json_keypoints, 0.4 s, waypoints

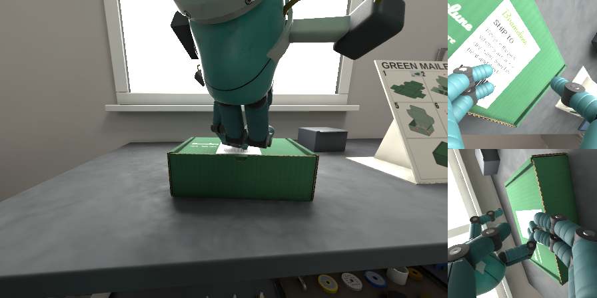R 423 -18 144, 84 -24 -49, -45 21 -87, 26, tips 0 -22 145, 12 21 147, -12 21 146. L 537 -14 110, 39 -36 -85, 62 -58 53, 65, tips 0 41 140, 12 -41 141, -12 -41 141. Base. Camera 190 9 152, 97 9 -23, 9 -100 0
{"right": {"points": [322.2, 10.4, 203.0, 433.3, -22.9, 164.4, 412.8, -13.4, 124.5], "thumb": [0.0, -21.9, 145.4], "index": [11.5, 20.9, 146.5], "middle": [-11.5, 21.3, 146.2]}, "left": {"points": [490.0, 29.5, 211.4, 562.9, -38.7, 132.3, 510.5, 10.2, 87.3], "thumb": [0.0, 41.0, 139.9], "index": [11.5, -40.6, 141.5], "middle": [-11.5, -40.9, 141.5]}, "base": [0.0, 0.0, 0.000]}

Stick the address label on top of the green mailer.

{"right": {"points": [322.1, 10.4, 202.9, 433.3, -22.8, 164.4, 412.6, -13.3, 124.2], "thumb": [0.0, -21.2, 145.3], "index": [11.5, 20.2, 146.4], "middle": [-11.5, 21.5, 146.3]}, "left": {"points": [488.5, 29.2, 207.0, 561.3, -39.2, 128.0, 508.7, 10.0, 82.8], "thumb": [0.0, 41.4, 139.8], "index": [11.5, -40.4, 141.4], "middle": [-11.5, -41.0, 141.4]}, "base": [0.0, -0.2, 0.000]}
